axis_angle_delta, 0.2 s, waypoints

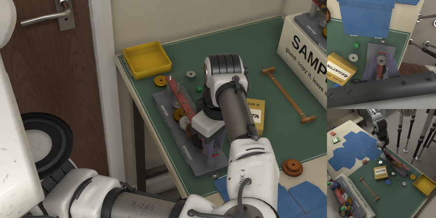R 609 66 82, 0 -1 -100, -93 -38 0, 24. Base. Camera 246 -487 908, 27 62 -74, 92 -39 1

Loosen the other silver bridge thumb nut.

position: 0.1 0.1 0.0; rotation: -0.01 0.00 1.00 28.1; gripper: 1.5
base: 0.0 0.0 0.0
